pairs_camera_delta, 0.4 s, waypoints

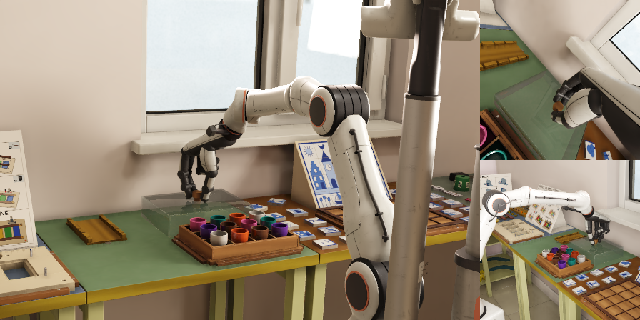R -112 87 1960, -7 97 25, -75 -21 63, 22, tips 21 45 177, 34 88 178, 9 88 178, -14 57 93, -30 55 84. Base. Camera 1382, 4 -97 -22

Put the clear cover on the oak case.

position x=+0 y=+0 z=+0 grip=-19 thumb thumb_x=+4 thumb_y=+32 thumb_z=-11 index index_x=-2 index_y=-14 index_z=-4 middle middle_x=-1 middle_y=-14 middle_z=-6 ring ring_x=+0 ring_y=+0 ring_z=-4 little little_x=+1 little_y=+0 little_z=-4 | base forward=+0 left=+0 turn_left=+0.0
